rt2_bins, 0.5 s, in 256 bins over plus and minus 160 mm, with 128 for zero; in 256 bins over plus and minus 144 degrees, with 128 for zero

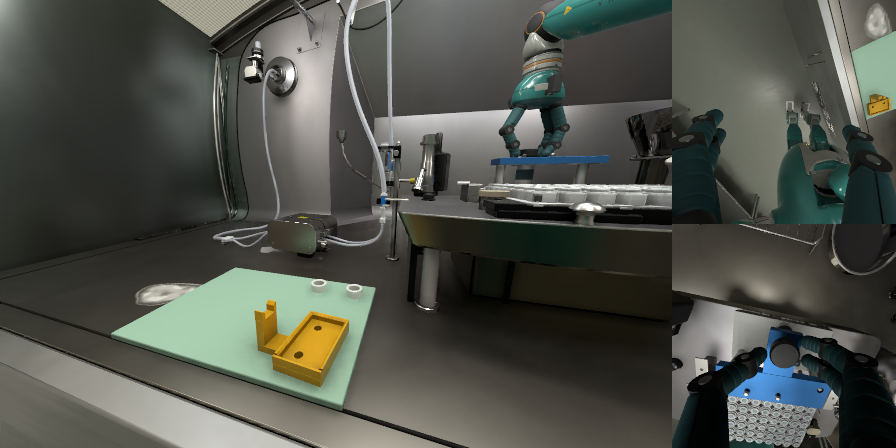R 238 -720 1146, -1 -1 -100, -73 -68 1, 37, tips 0 -27 145, 12 27 147, -12 27 147. L 397 189 1248, 0 0 -100, 0 -100 0, 126, tips 0 75 145, 12 -74 147, -12 -74 147. Base. Head -45 12. Camera 174 -66 1092, 69 -69 -21, -71 -71 0

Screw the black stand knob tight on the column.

0 126 128 128 128 128 184 180 128 128 128 128 128 128 128 128 128 128 128 128 128 128 128 0 128 128 128 128 128 128 128 128 128 128 128 128 128 128
